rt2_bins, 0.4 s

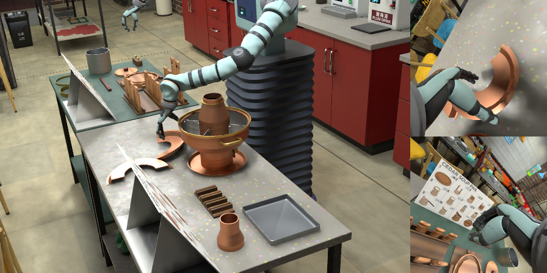R 502 -414 1123, -1 0 -100, 96 -29 -1, 14, tips 12 26 104, 18 53 106, 4 53 105. L 530 209 833, -42 9 -90, -86 28 43, 81, tips 13 10 103, 18 -89 104, 3 -89 105. Base. Camera 1051 1978 1687, -31 -84 -44, -92 38 -7

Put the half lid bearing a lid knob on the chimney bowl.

0 128 128 128 128 128 128 210 128 128 128 128 128 128 128 128 128 118 127 103 142 126 130 0 128 127 129 128 130 129 128 130 128 128 128 128
